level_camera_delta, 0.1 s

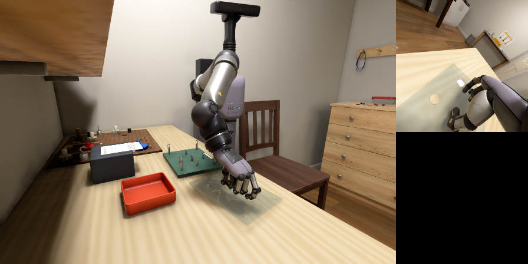R 94 248 380, 2 100 7, 64 4 -77, 24, tips 12 15 91, 13 64 92, 5 38 52, -8 36 47. Base. Camera 1043, 0 25 97, 100 0 0

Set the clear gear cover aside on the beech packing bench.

R500503500500500497485t500515494i503483493m500500500r500500500
